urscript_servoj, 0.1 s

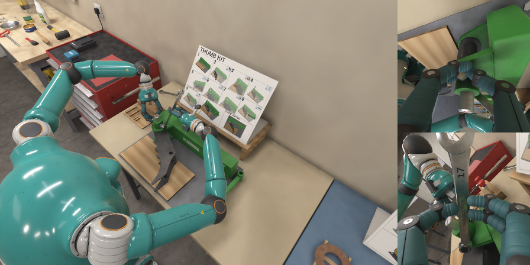R joints 67 35 -44 81 132 -42 67, 538 93 189, 4 100 -8, 70 -9 -71, 11, tips 0 -15 130, 12 13 131, -12 13 131. L joints 94 66 -77 88 -55 81 19, 475 168 125, -22 -41 -88, 93 -36 -7, 0, tips 0 10 144, 12 5 141, -12 -16 146. Torso joints 472. Base. Camera 63 -511 900, 48 45 -75, 68 -73 0
servoj([1.1696, 0.6094, -0.7719, 1.4215, 2.3082, -0.7256, 1.1779]) # right
rq_move(232) # right
set_thumb([0.000, -0.015, 0.130]) # right
set_index([0.012, 0.013, 0.131]) # right
set_middle([-0.012, 0.013, 0.131]) # right
servoj([1.6380, 1.1461, -1.3354, 1.5288, -0.9556, 1.4110, 0.3258]) # left
rq_move(255) # left
set_thumb([0.000, 0.010, 0.144]) # left
set_index([0.012, 0.005, 0.141]) # left
set_middle([-0.012, -0.016, 0.146]) # left
set_torso([0.472])
set_base([0.000, 0.000, 0.0000])

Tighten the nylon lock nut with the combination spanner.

servoj([1.1688, 0.6102, -0.7769, 1.4247, 2.3066, -0.7133, 1.1919]) # right
rq_move(255) # right
set_thumb([0.000, -0.007, 0.126]) # right
set_index([0.012, 0.005, 0.127]) # right
set_middle([-0.012, 0.004, 0.126]) # right
servoj([1.6380, 1.1490, -1.3351, 1.5350, -0.9564, 1.4080, 0.3280]) # left
set_thumb([0.000, -0.011, 0.133]) # left
set_index([0.012, 0.012, 0.136]) # left
set_middle([-0.012, 0.009, 0.134]) # left
